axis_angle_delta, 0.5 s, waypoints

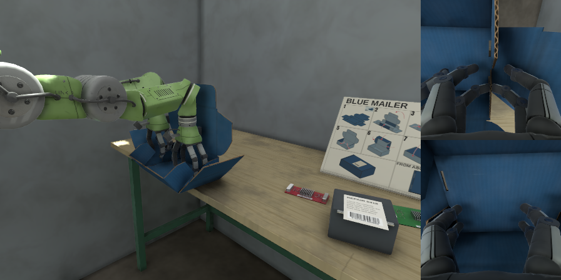R 631 -38 834, 3 0 -100, 0 100 0, 104, tips 18 -60 148, 18 61 148, -18 63 147, -18 -63 147. L 610 121 851, 9 1 -100, 0 100 1, 44, tips 18 30 146, 18 -30 146, -18 -7 139, -18 7 139. Base. Camera 169 -699 1165, 62 73 -28, 77 -64 1

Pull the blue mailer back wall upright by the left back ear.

right position: -0.2 0.0 0.6; rotation: -0.95 -0.07 -0.29 0.1; gripper: 10.9; thumb: 0.0 -0.2 -0.1; index: 0.0 0.1 -0.1; middle: 0.0 0.0 0.0; ring: 0.0 -0.1 0.0
left position: -0.1 0.0 -0.4; rotation: -0.41 -0.91 0.10 0.5; thumb: 0.0 0.0 0.0; index: 0.0 0.0 0.0; middle: 0.0 1.3 -0.7; ring: 0.0 -1.3 -0.7
base: 0.1 0.0 0.0
